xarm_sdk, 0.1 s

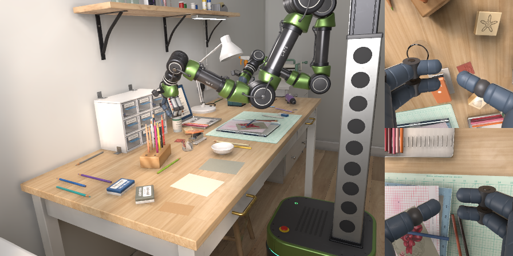R 462 -42 866, 38 18 -91, 12 -98 -14, 17, tips 0 -18 129, 12 17 130, -12 16 130. L 554 441 876, 0 0 -100, 94 -34 0, 17, tips 0 18 129, 12 -16 131, -12 -16 131. Base. Camera -159 1460 1188, 50 -82 -28, -86 -50 -6
right.set_servo_cartesian([462.5, -41.8, 866.3, -171.1, -23.1, 3.3])
right.set_gripper_position(116)
right.move_thumb(0.0, -17.8, 128.8)
right.move_index(11.5, 16.7, 130.1)
right.move_middle(-11.5, 16.3, 130.4)
left.set_servo_cartesian([554.2, 440.7, 876.2, -179.8, 0.0, 69.9])
left.set_gripper_position(113)
left.move_thumb(0.0, 17.5, 129.4)
left.move_index(11.5, -16.3, 131.0)
left.move_middle(-11.5, -16.4, 130.8)
base.move(0.0, 0.0, 0.0)

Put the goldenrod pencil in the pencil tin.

right.set_servo_cartesian([461.1, -41.9, 867.1, -171.1, -23.2, 3.3])
right.set_gripper_position(117)
right.move_thumb(0.0, -18.0, 128.9)
right.move_index(11.5, 15.8, 129.4)
right.move_middle(-11.5, 15.5, 129.7)
left.set_servo_cartesian([552.5, 440.7, 877.1, -180.0, 0.0, 70.0])
left.set_gripper_position(111)
left.move_thumb(0.0, 17.3, 130.2)
left.move_index(11.5, -16.4, 130.9)
left.move_middle(-11.5, -16.3, 130.8)
base.move(-11.6, -8.0, 3.9)
